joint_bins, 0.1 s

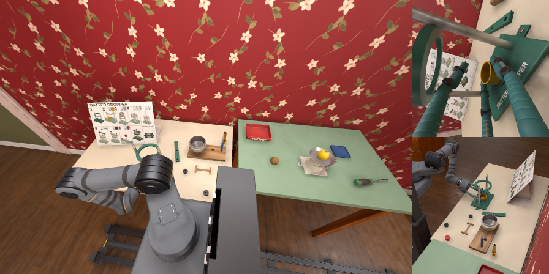R joints 56 -65 93 116 -115 85 35, 347 -384 59, 0 -96 -28, -87 14 -48, 65. Torso joints 796. Base. Camera -49 91 868, 9 -66 -74, -99 -14 0

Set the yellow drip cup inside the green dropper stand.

129 128 128 128 127 128 128 157 128 128 128 128
